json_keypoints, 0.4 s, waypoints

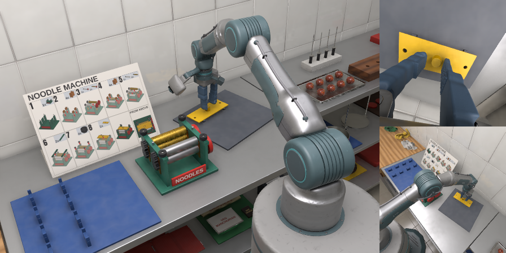R 690 -263 48, 1 1 -100, -2 100 1, 35. Base. Camera -326 705 928, 62 -54 -57, -68 -73 -5
{"arm": {"points": [689.1, -264.1, 168.4, 690.5, -290.7, 48.3, 689.3, -236.1, 48.6]}, "base": [0.0, 0.0, 0.000]}

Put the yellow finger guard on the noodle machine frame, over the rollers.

{"arm": {"points": [689.3, -266.0, 153.8, 690.5, -292.6, 33.6, 690.0, -238.1, 33.9]}, "base": [-0.3, -0.3, 0.000]}
